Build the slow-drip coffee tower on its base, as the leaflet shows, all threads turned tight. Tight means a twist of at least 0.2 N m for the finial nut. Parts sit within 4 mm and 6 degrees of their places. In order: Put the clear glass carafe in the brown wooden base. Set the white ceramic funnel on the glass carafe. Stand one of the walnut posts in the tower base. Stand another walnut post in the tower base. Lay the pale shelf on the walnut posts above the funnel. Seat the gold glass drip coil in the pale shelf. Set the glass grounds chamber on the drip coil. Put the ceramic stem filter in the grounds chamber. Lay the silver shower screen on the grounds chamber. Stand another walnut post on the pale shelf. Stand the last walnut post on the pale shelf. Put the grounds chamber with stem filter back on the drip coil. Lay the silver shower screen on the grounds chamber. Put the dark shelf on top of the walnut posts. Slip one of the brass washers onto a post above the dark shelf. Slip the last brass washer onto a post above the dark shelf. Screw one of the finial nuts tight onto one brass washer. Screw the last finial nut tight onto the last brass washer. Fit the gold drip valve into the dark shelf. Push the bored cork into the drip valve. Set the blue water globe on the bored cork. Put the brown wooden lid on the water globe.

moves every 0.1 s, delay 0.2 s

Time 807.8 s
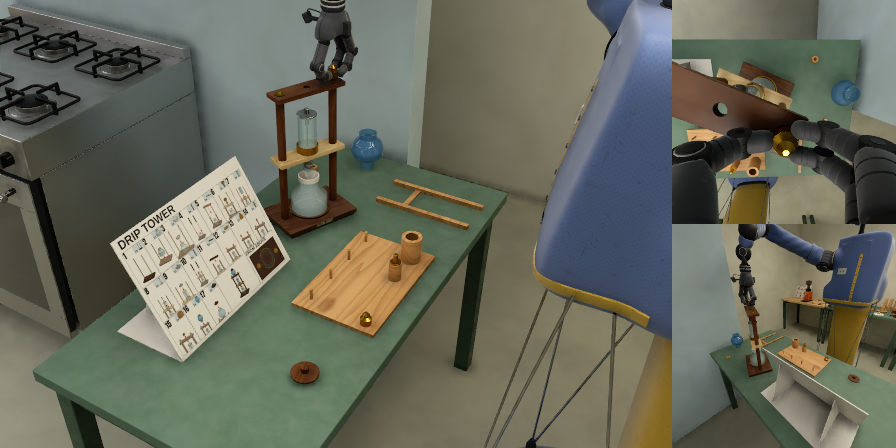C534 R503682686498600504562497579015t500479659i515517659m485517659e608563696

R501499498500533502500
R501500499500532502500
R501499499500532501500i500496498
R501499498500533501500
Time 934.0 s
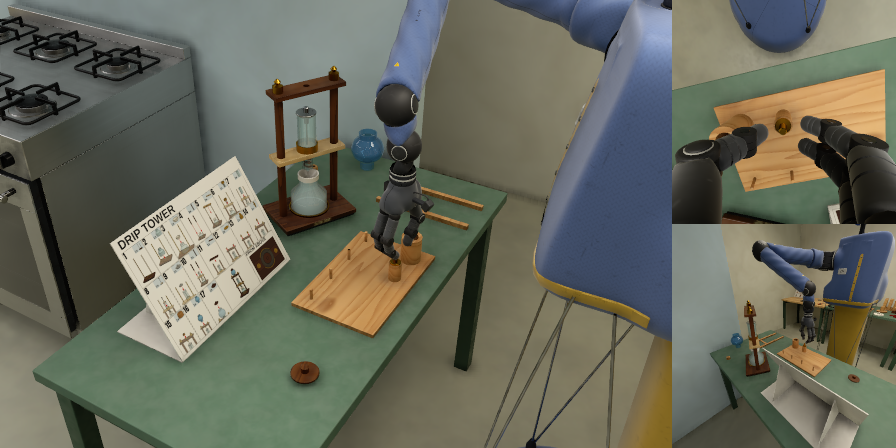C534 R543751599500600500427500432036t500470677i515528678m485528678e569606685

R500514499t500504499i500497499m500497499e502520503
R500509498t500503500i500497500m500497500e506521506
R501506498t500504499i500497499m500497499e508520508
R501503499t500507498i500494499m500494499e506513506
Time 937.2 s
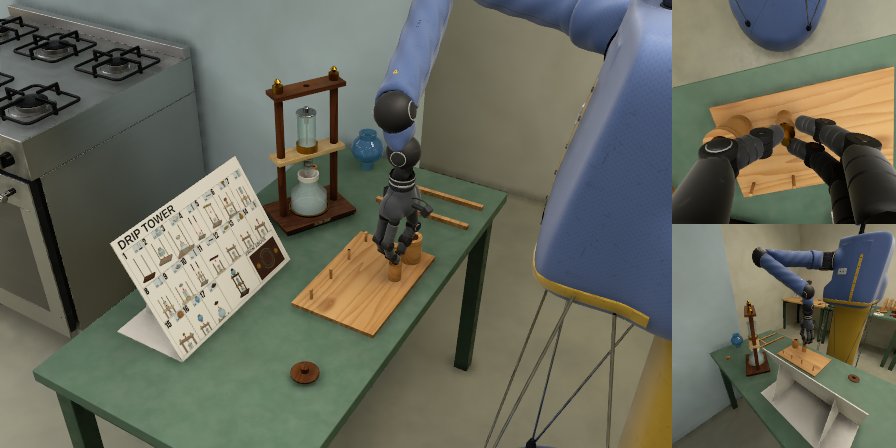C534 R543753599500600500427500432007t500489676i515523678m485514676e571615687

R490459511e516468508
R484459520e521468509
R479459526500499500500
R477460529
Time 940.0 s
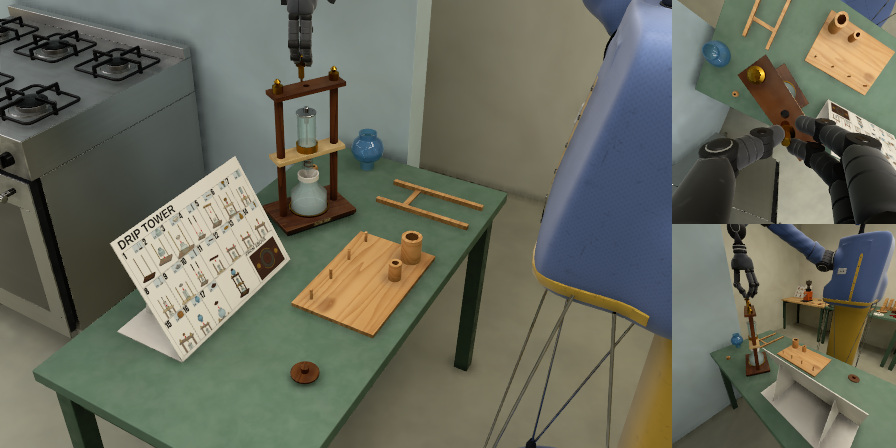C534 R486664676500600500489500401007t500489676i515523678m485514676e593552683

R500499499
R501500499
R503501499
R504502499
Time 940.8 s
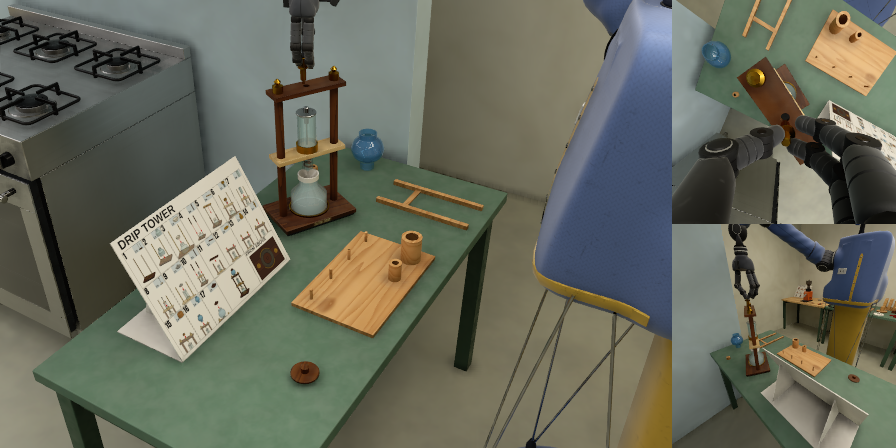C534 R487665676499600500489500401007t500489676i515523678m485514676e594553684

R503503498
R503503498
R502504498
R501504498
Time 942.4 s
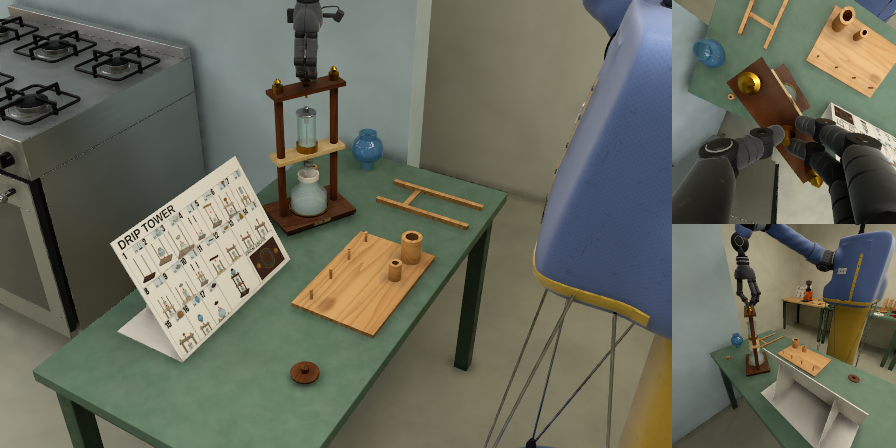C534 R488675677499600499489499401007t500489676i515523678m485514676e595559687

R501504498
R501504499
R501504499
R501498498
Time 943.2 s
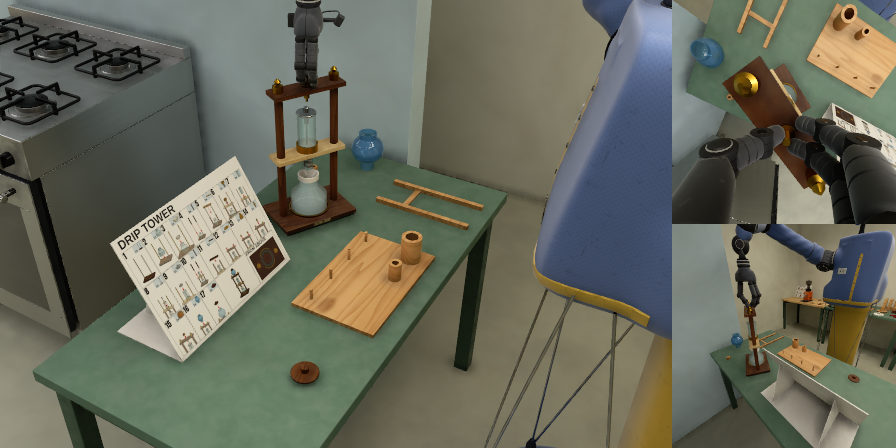C534 R489678676498600499489499401007t500490676i515523678m485515676e595560688

hold
Rt500505498m500493497
R500498499t500502499m500497499
Rt500499500m500501500
Rt500498500i500502500m500502500
Rt500497500i500504500m500503500
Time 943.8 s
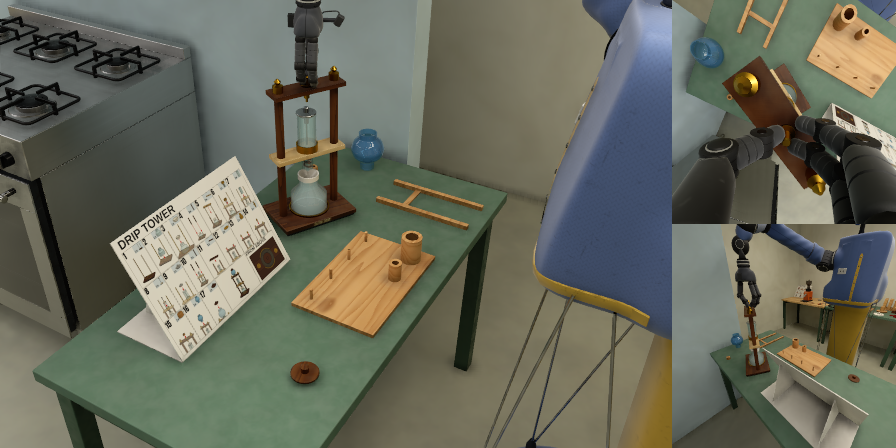C534 R489677676498600499489499401007t500489676i515523678m485515676e595560688

Rt500496500i500505500m500504500
Rt500483500i500511500m500512501
Ri500508500
Rt500487500i500504500m500508501
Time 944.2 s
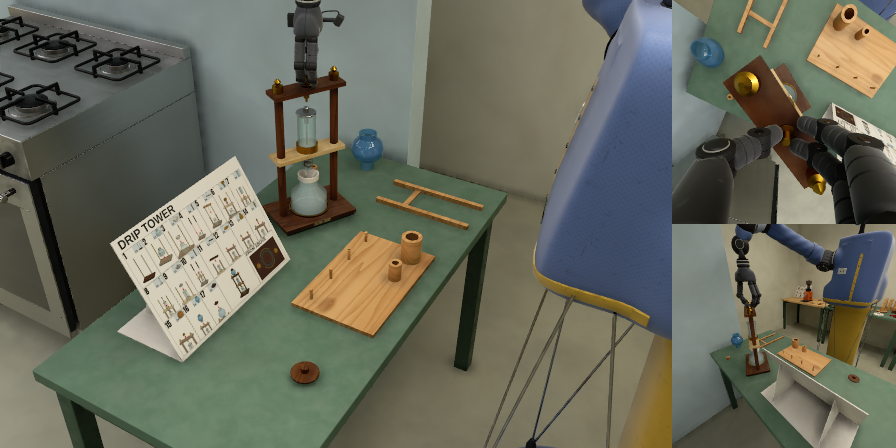C534 R489677677499600499489499401013t500486676i515526678m485518677e595560688

Ri500498500
Ri500496500
hold
R501497498
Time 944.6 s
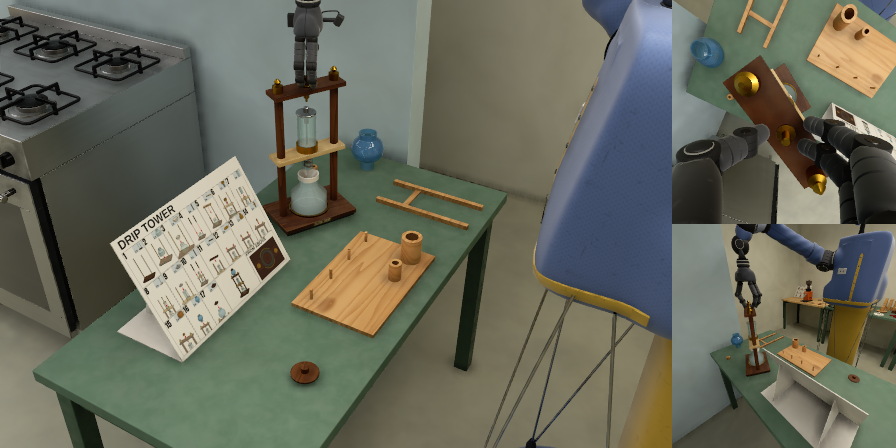C534 R489677677499600499489499401038t500470676i515532678m485528678e595560688

R500489498
R500479499
R498472504
R496472512
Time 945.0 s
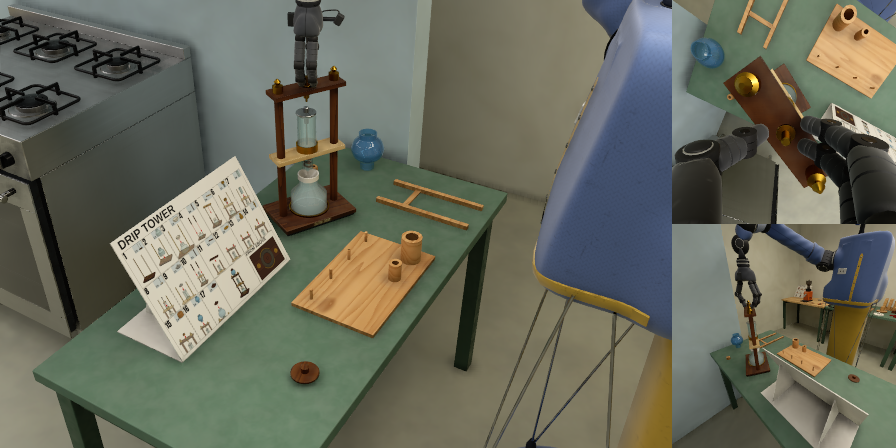C534 R489677676499600499489499401037t500470676i515529678m485528678e595560688

R495484527
R494499541e491505498
R497516546e491513502
R500527543e492520506
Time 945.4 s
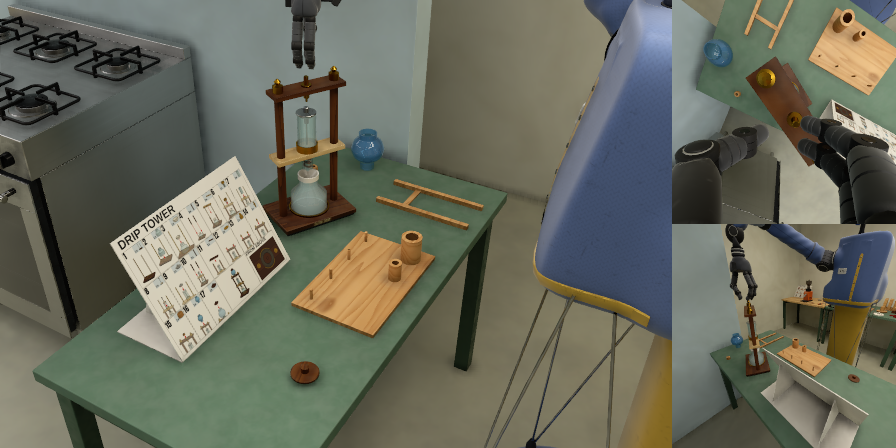C534 R487666683498600499489499401037t500470676i515529678m485528678e596556686

R504536537
R505540533e495534514
R504543529501501500500e495541515
R504545527
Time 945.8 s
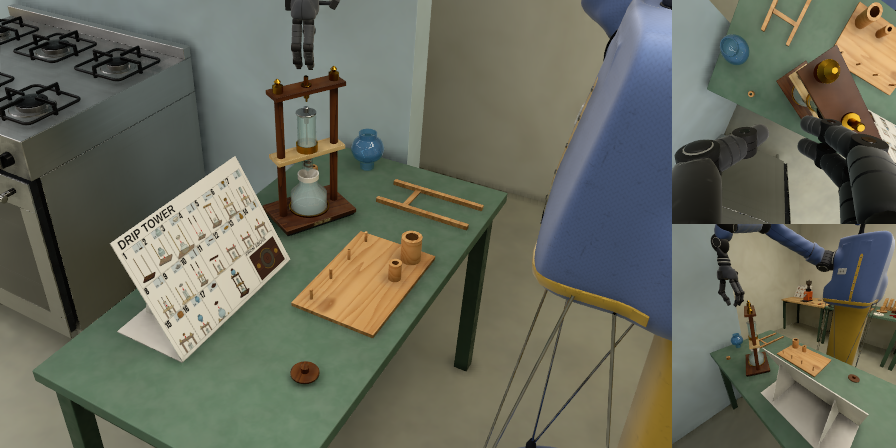C534 R486677702499600498489498401037t500470676i515529678m485528678e594563688

R503547525e494541511
R503547523501500501500e495545512
R503548522
R502549520e492543506
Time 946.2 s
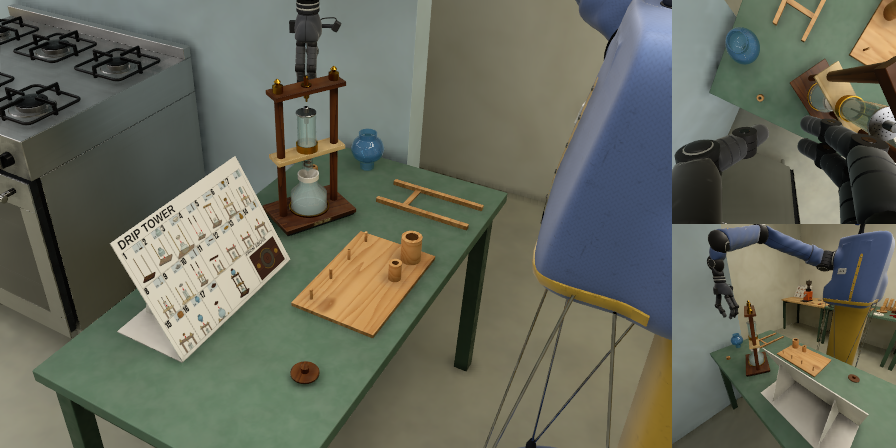C534 R487697714500600499488499401037t500470676i515529678m485528678e591578694

R501549518e489546504
R501550517501500500500
R500550517
R500550515502499500500
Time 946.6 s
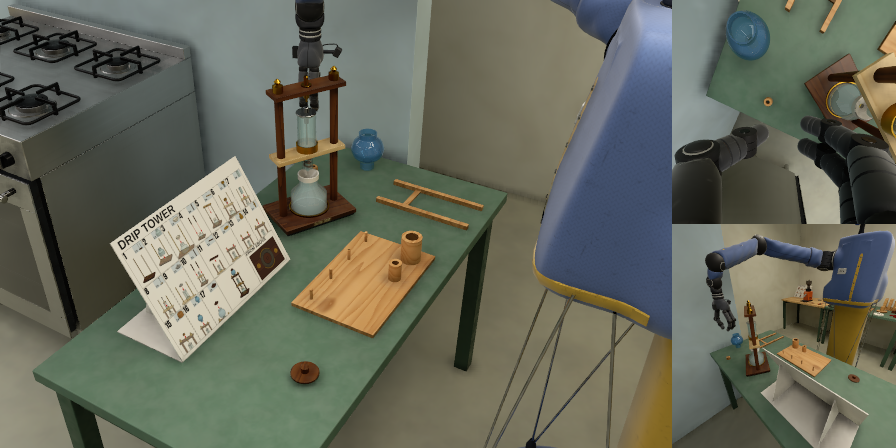C534 R488718724500600499488499401037t500470676i515529678m485528678e589596697

R500550514e485547495
R500551512
R500552510
R499550507501499501500
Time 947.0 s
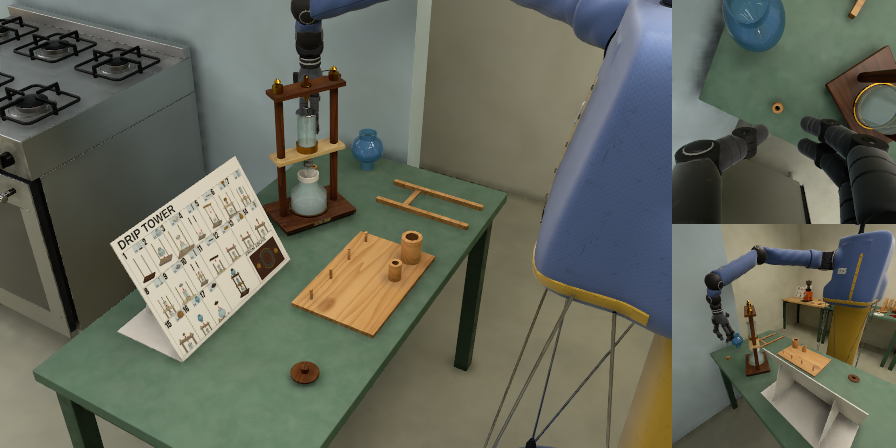C534 R488740732501600500489500401037t500470676i515529678m485528678e583612695

R500540503
R500529500
R501514499
R500504498
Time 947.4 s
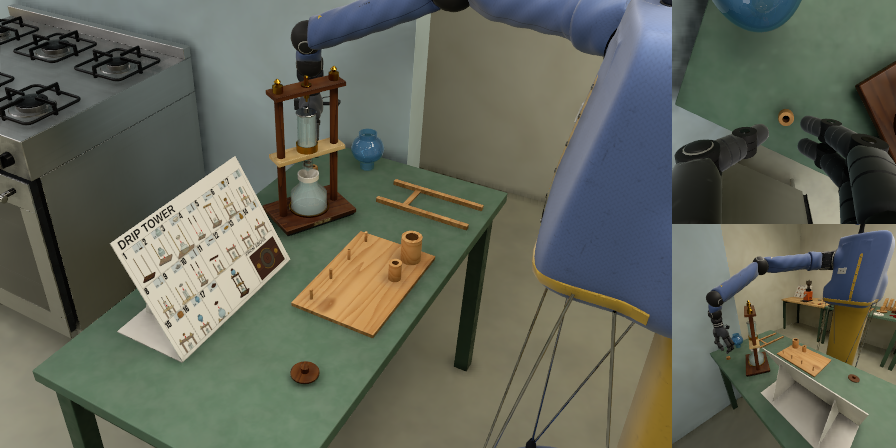C534 R488761736501600500490500401037t500470676i515529678m485528678e577628691

hold
hold
hold
hold
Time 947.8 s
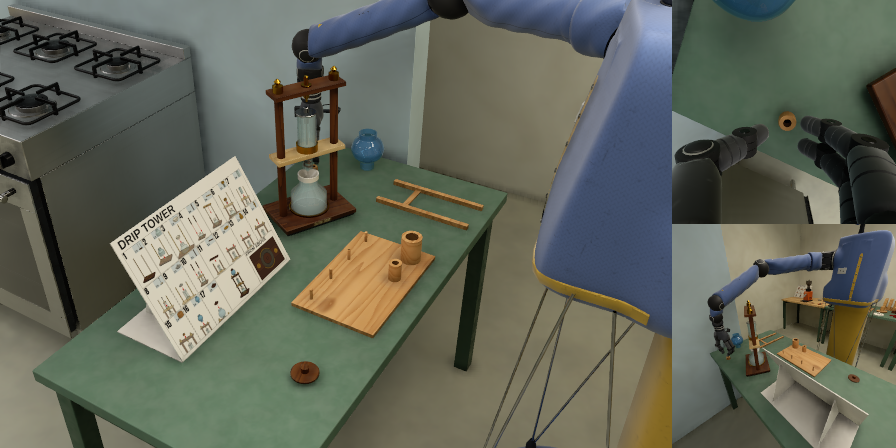C534 R487766736500600500490500401037t500470676i515529678m485528678e577631691

hold
hold
R501497498
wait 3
R502502498
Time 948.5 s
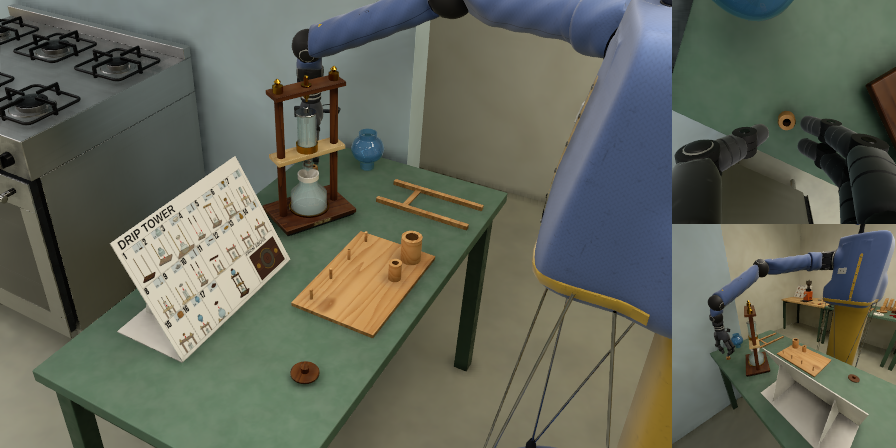C534 R487765736500600500490500401037t500470676i515529678m485528678e577630691

R503507498500501500500
R502511498
R501513498
R501513498500500500500
R501512499
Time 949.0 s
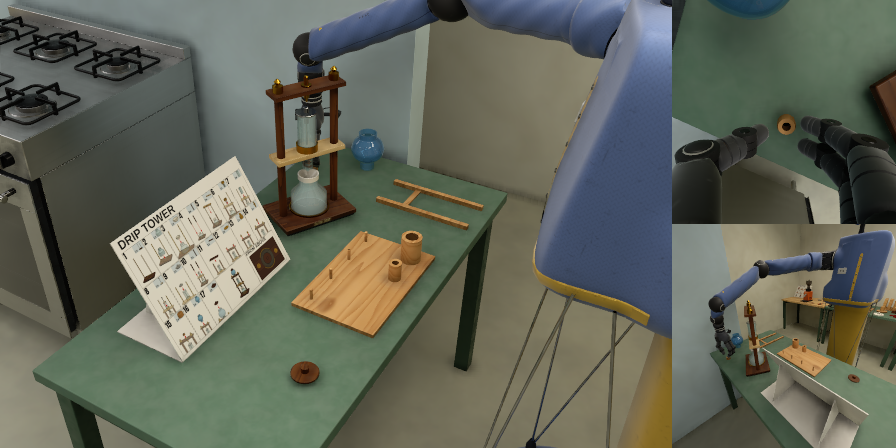C534 R488769736500600500489500401037t500470676i515529678m485528678e577633690

R501507499
hold
hold
hold
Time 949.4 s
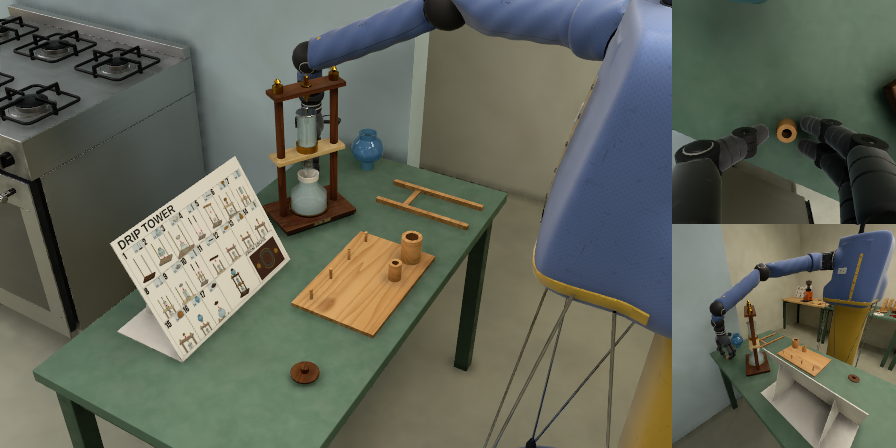C534 R488774736500600500489500401037t500470676i515529678m485528678e575637688

hold
hold
R501500498
R501502498
R501503499
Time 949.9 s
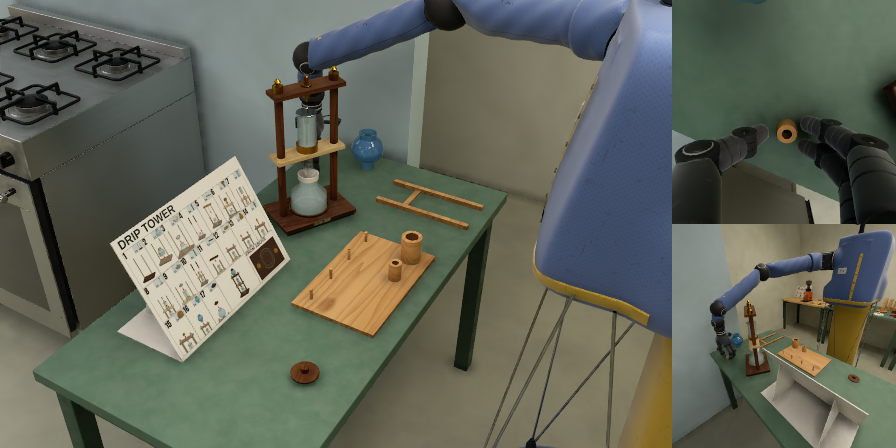C534 R488774736500600500489500401037t500470676i515529678m485528678e575637689

R501503499
R501498498
hold
hold
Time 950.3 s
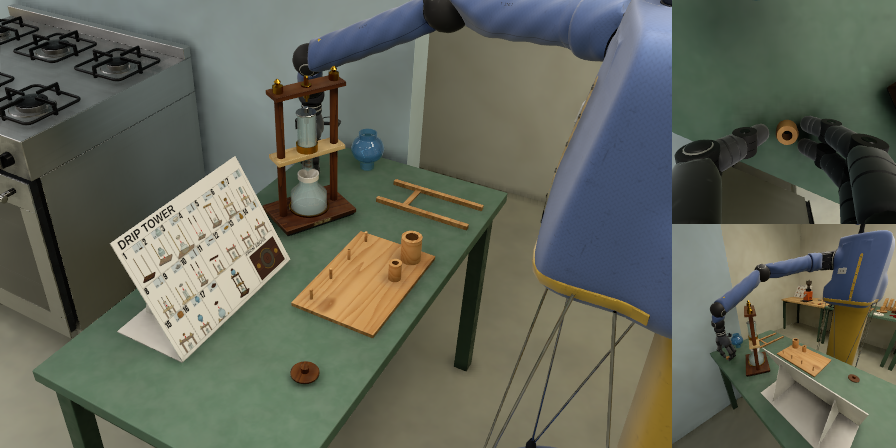C534 R488776736500600500489500401036t500470676i515529678m485529678e574638688

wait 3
Rt500501500i500498500m500498500
Rt500504500i500495500m500496500
hold
R501499499t500504500i500495500m500496500
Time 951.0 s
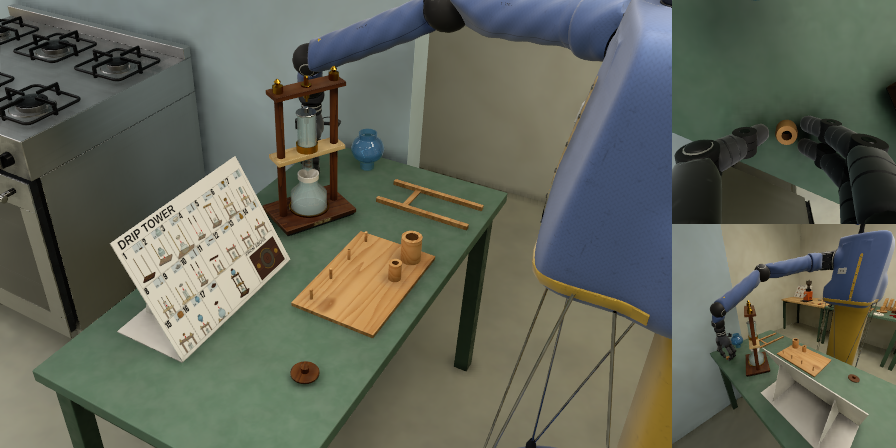C534 R488775736500600500489500401036t500470676i515529678m485528678e575638688

Rt500504500i500495500m500496500
Ri500495500m500496500
R501500498t500504500i500495500m500496500
Rt500504500i500495500m500496500
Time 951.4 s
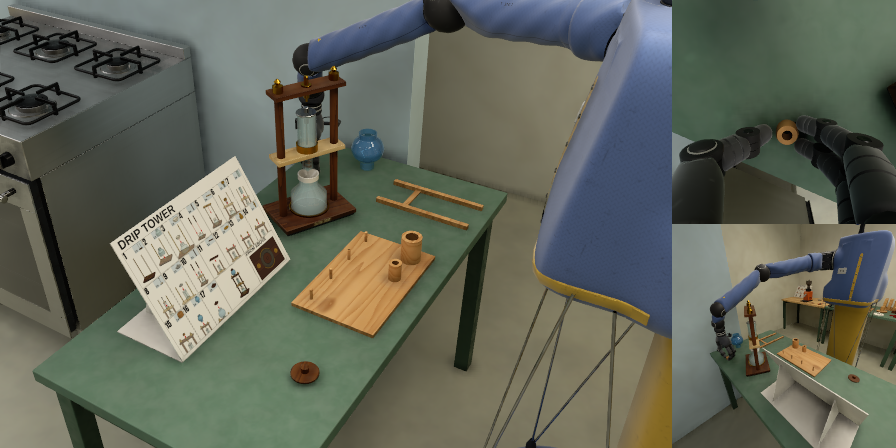C534 R488775736500600500489500401027t500474676i515523678m485524678e574638688

R501499498i500495500m500496500
Rt500499500i500499500m500496500
Rt500501500m500499500
Rt500504499i500497499m500498499
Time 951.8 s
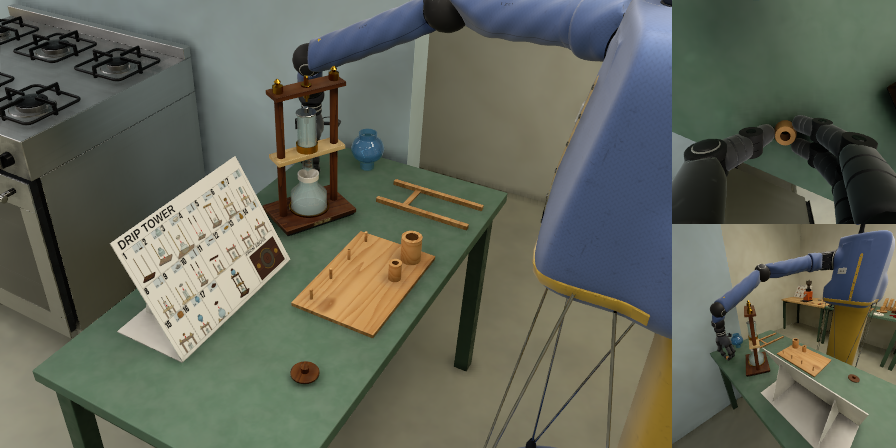C534 R488775736500600500489500401020t500477676i515519678m485520678e574638688

Rt500507498i500495498m500497498
Rt500508497i500494498m500496498
Ri500494498m500496499
R501497498t500507498m500496499
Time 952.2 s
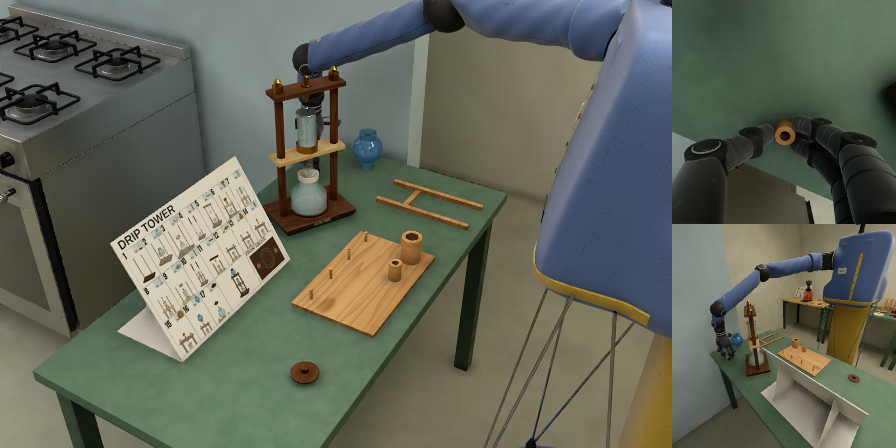C534 R488775736500600500489500401019t500478676i515518678m485519678e574638688

R501491498
R502483496
R502470491500499500500
R502460486
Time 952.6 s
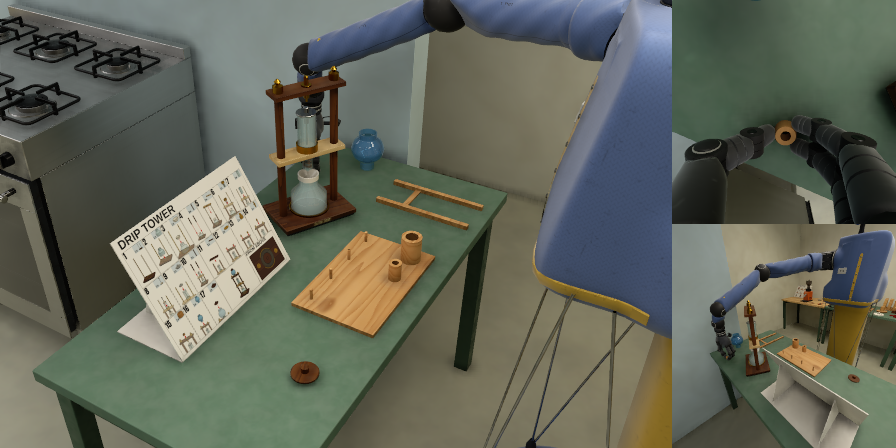C534 R488775736500600500489500401017t500479676i515518678m485518677e575637688

R500453482500499500500
R497450480
R494448480499499500500
R492449479e498471498
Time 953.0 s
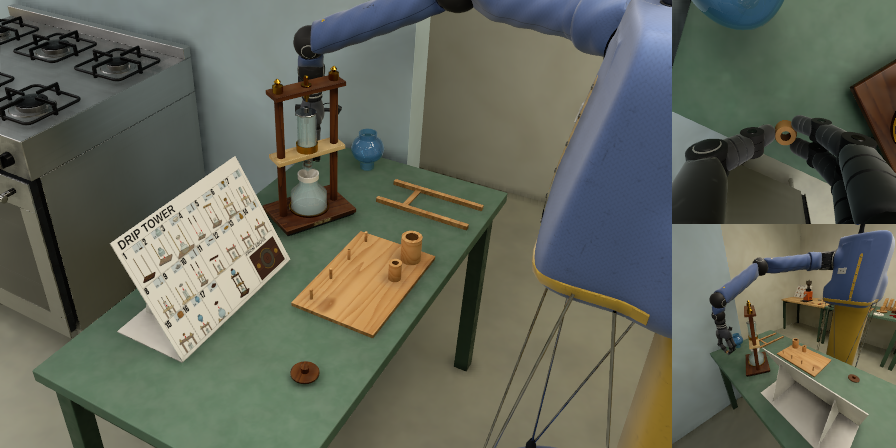C534 R488760731500600501490501400017t500479676i515518678m485518677e582626694

R491450480499499499500e494472497
R490449480500498499500
R489449480
R489451479499499499500
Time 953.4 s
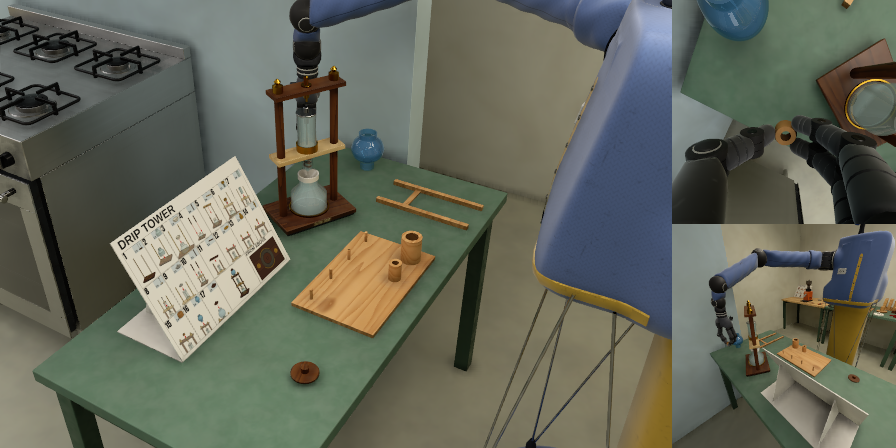C534 R485739723499600500492500400017t500479676i515518678m485518677e585612696

R489450480499499499500
R488450479500498499500e488477489
R488450478e487473487
R488450477500499499500e486467484
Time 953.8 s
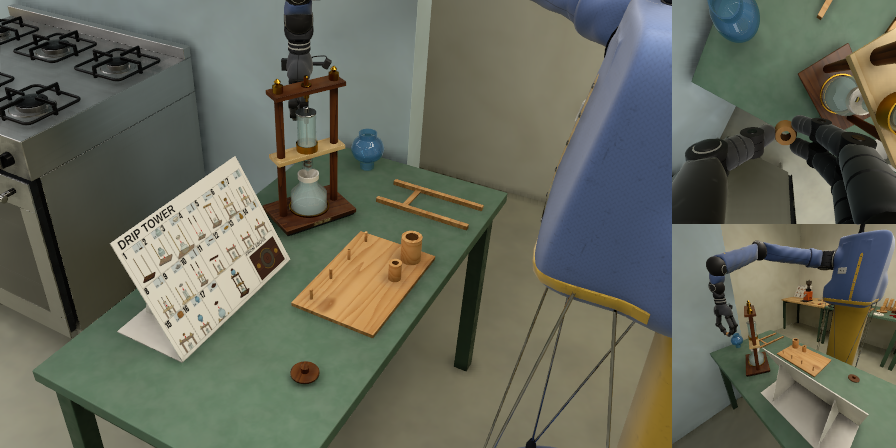C534 R480718715499600500494500400017t500479676i515518678m485518677e584601695

R490450476499499500500e488467485
R492452475e489467484
R494453474500499499500e492466483
R496453471e493468484
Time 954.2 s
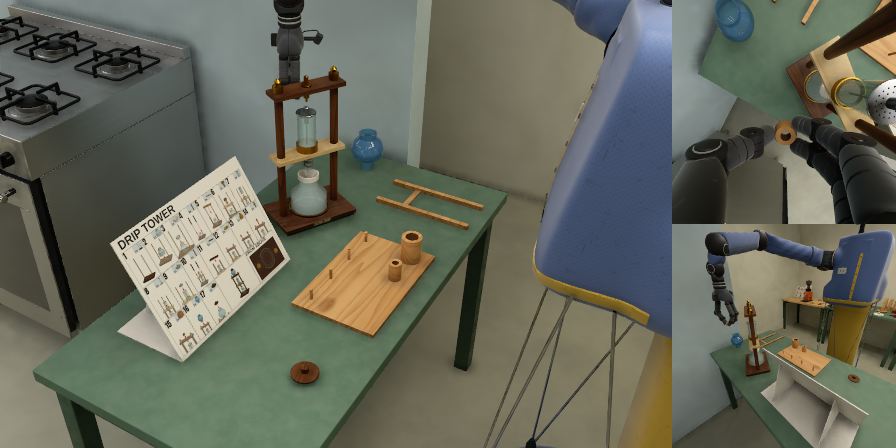C534 R475698705499600500496500400017t500479676i515518678m485518677e582586691

R501456468500499499500e497469486
R506459465e504468488
R514466463499499500500e511472494
R521474462
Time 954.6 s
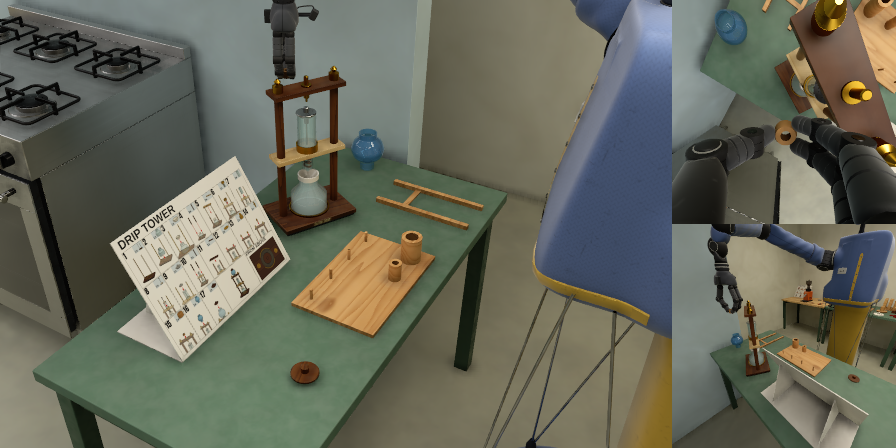C534 R474679694500600501497501400017t500479676i515518678m485518677e582570685

R523487469499499499500
R519498478
R511503488
R504501495
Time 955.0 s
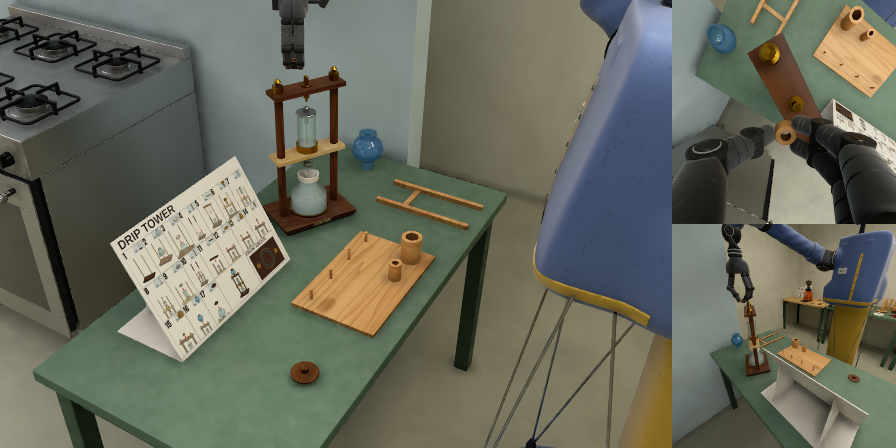C534 R481668679499600500498500400017t500479676i515518678m485518677e589560685

hold
hold
hold
R503499498
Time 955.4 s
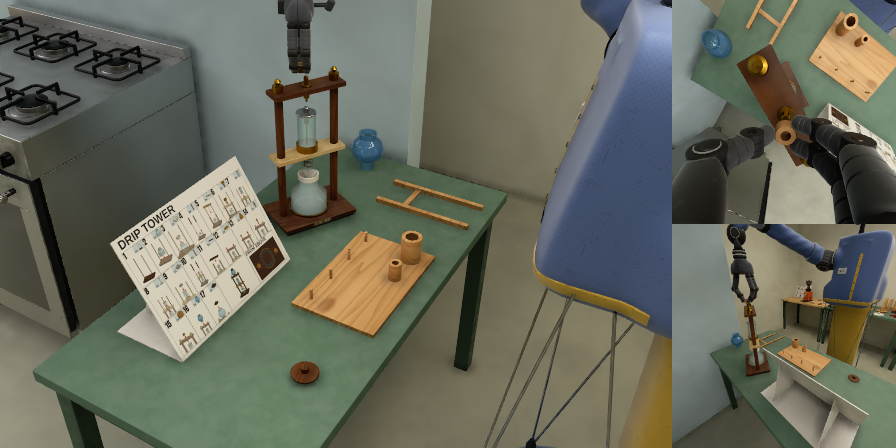C534 R484669676500600500499500400017t500479676i515518678m485518677e591561686

R504500498500500501500
R505500499
R506500499499500501500
R505501499
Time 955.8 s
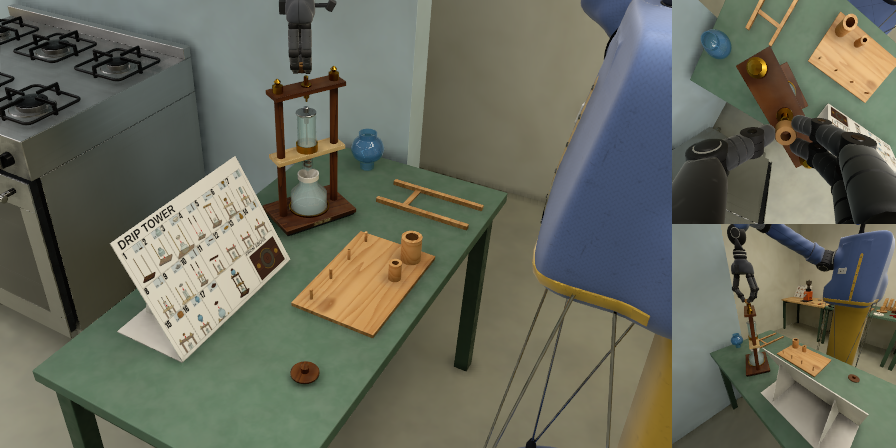C534 R485669676500600499499499400017t500479676i515518678m485518677e592561687

R505502499
R504502498
R502503498
R501504498
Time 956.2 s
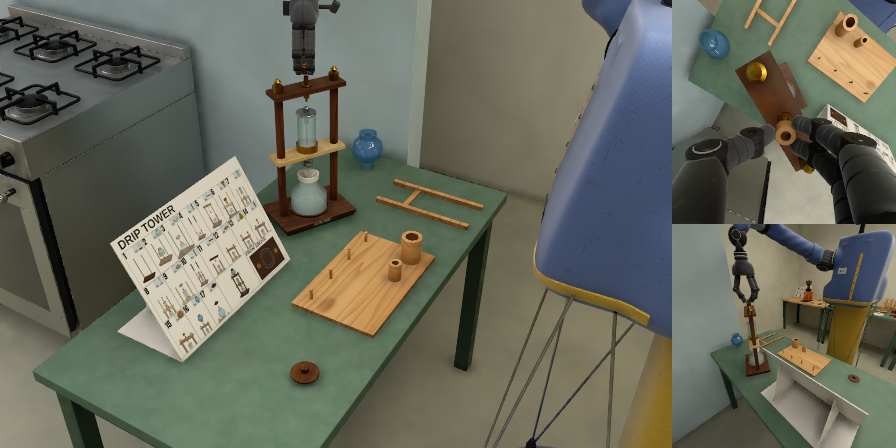C534 R486670676499600498499498400017t500479676i515518678m485518677e594562689

R501504498
R501504498
R501504499500500501500
R501504499
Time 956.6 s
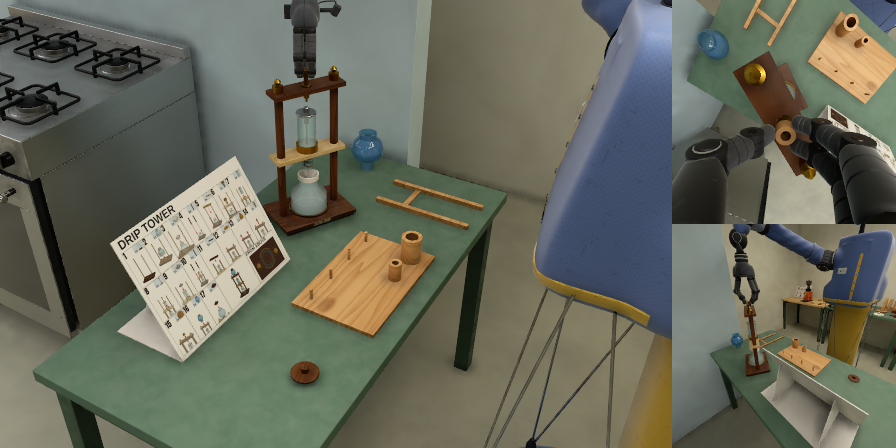C534 R487672676499600498499498400017t500479676i515518678m485518677e594563689

R501504499
R500504498
R500504498
R500503498
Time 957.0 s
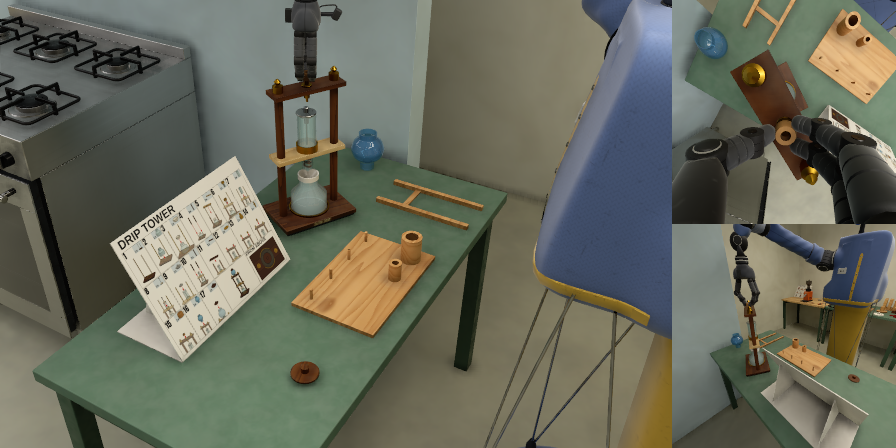C534 R487675677498600498499498400017t500479676i515518678m485518677e595565690

R501503498
R501503499e496502499
R501504499
hold
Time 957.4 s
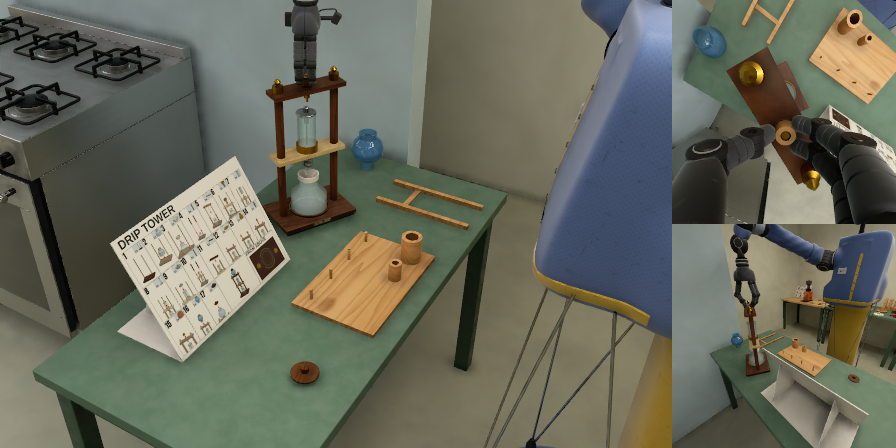C534 R487677676498600498499498400017t500479676i515518678m485518677e594566691

R501498498
hold
hold
hold
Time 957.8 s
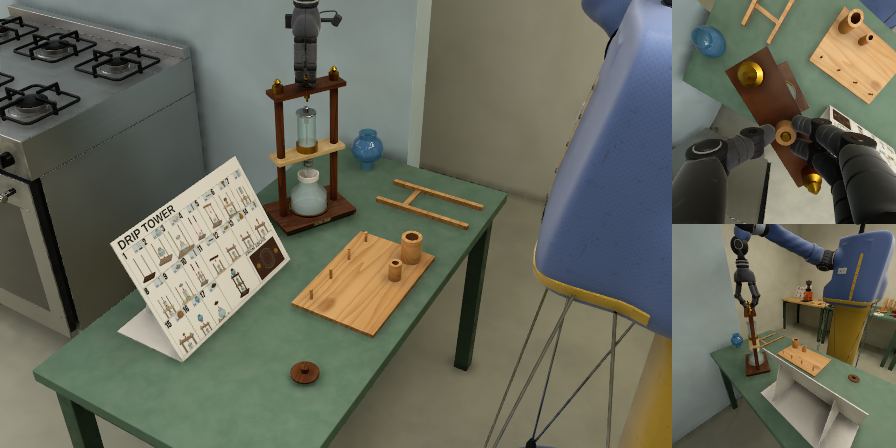C534 R487678676498600498499498400017t500479676i515518678m485518677e594566691

hold
hold
Rt500506498
Rt500503499i500497499m500498499
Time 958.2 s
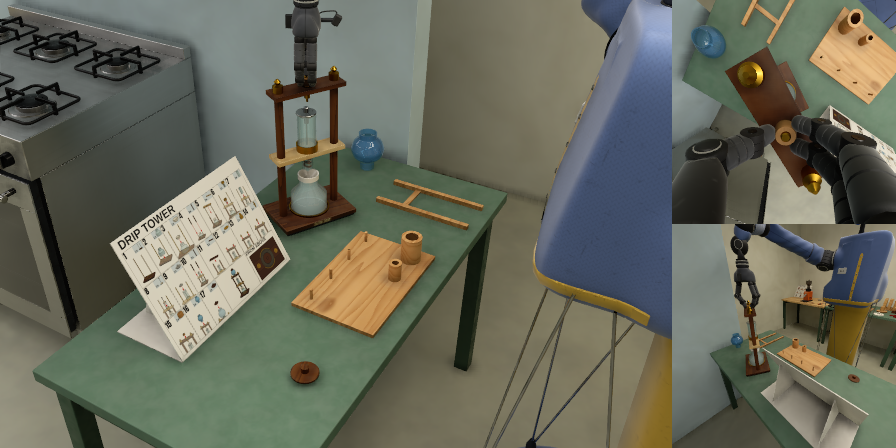C534 R487678676498600498499498400017t500479676i515518678m485518677e594566691

Rt500499500i500501500m500501500
Rt500498500i500502500m500502500
Rt500497500i500503500m500503500
Rt500496500i500504500m500504500
Rt500490500i500511500m500510500
Rt500483500i500518500m500518500
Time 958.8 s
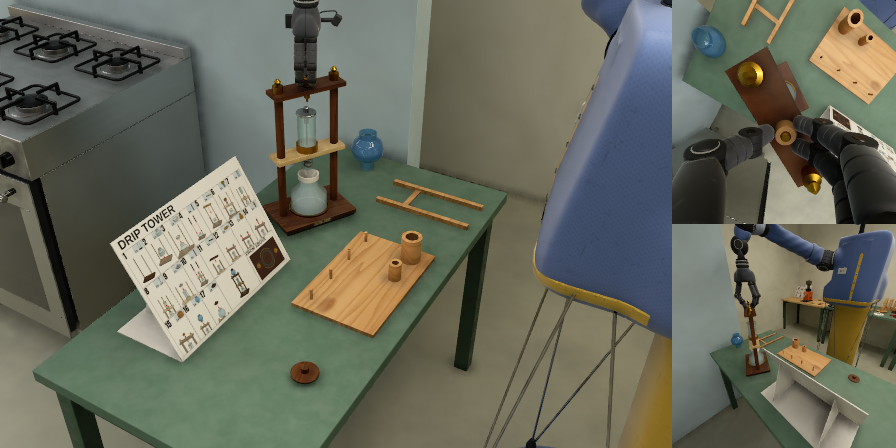C534 R487678676498600498499498400021t500476676i515520678m485520677e594566691

Rt500477500i500524500m500524500
Rt500477500i500525500m500525500
hold
Rm500510500
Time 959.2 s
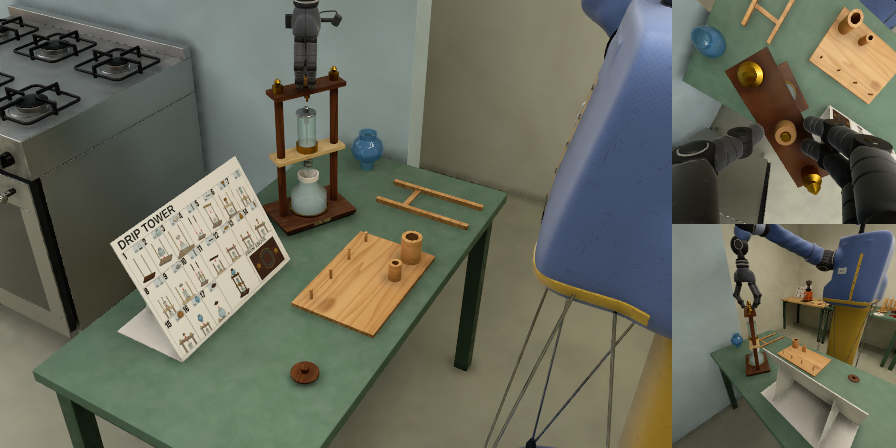C534 R487678676498600498499498400054t500460676i515537678m485536678e594566691

hold
hold
hold
hold
R500498498
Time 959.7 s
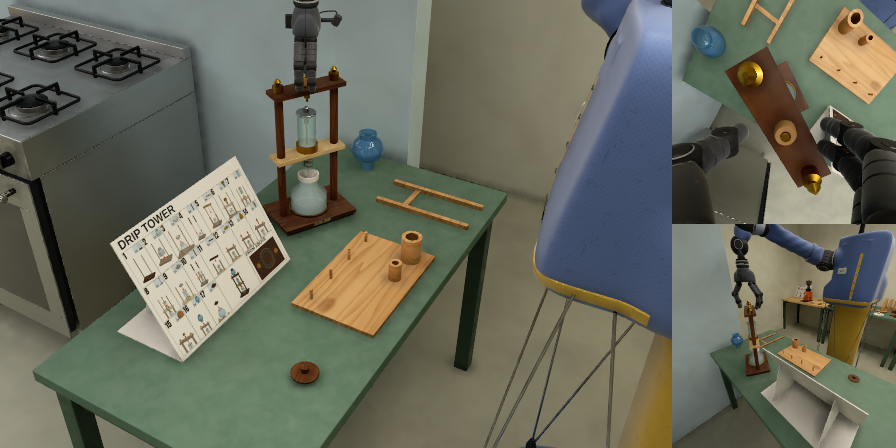C534 R487678676498600498499498400086t500445676i515554678m485554678e594566691

R500491498
R501481498
R502471503
R504466510
R508469523
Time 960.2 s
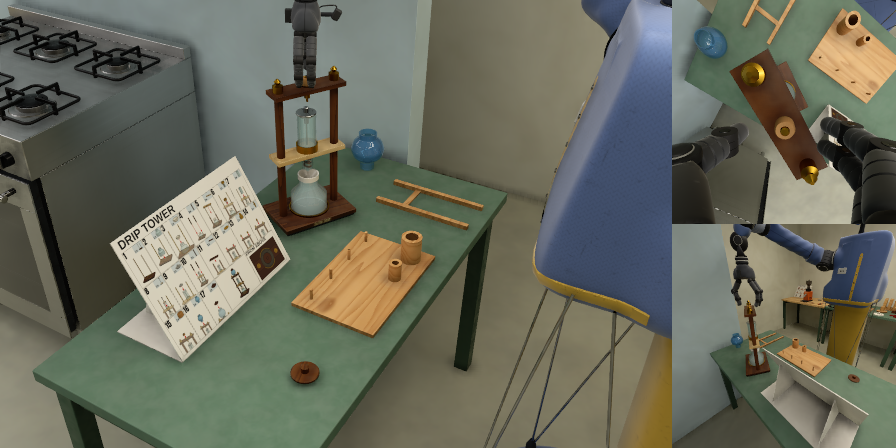C534 R487673676498600498499498400086t500445676i515554678m485554678e595564690

R514479536e513493503
R520493545e515499507
R523503545e515505510
R524513544
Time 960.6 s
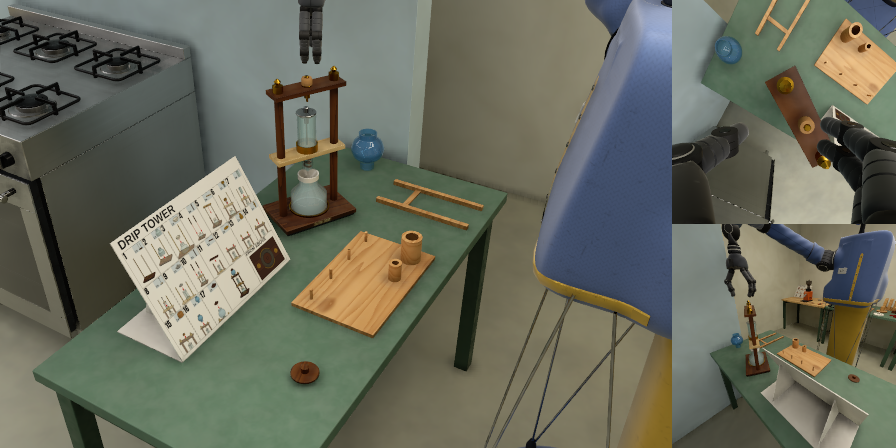C534 R491662689498600498499498400086t500445676i515554678m485554678e601559691

R524519540
R525524537
R525527535501501499500
R524531533e511518511
